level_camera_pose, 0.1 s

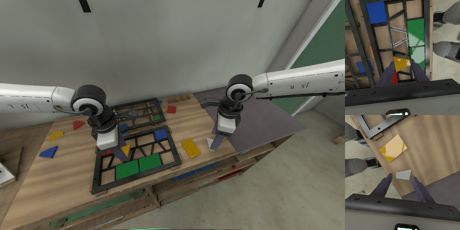R 183 435 273, -1 100 0, 31 0 95, 70. L -199 434 218, -1 100 0, 33 0 -94, 53. Base. Head 0 46. Camera 501, 0 72 70, 100 0 0
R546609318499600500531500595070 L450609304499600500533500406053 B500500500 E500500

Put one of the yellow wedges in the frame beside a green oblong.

R546610318500600500532500595070 L451611305500600500532500405039
